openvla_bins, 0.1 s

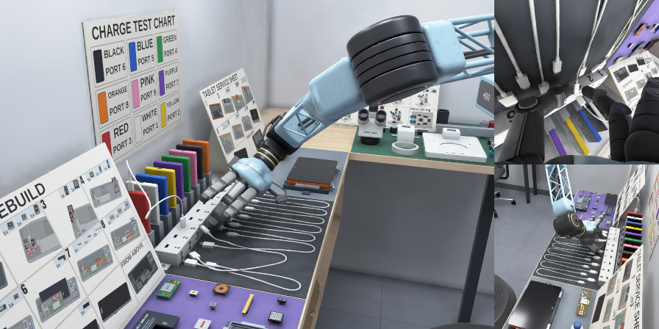R -73 131 1126, -63 75 -21, -1 -27 -96, 18, tips 0 -22 176, 30 122 159, 0 20 178, -30 125 157. Base. Camera 574, 1 -93 -36

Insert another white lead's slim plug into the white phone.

127 128 128 128 128 128 30 128 128 128 128 128 128 128 128 128 128 128 128 128 128 128
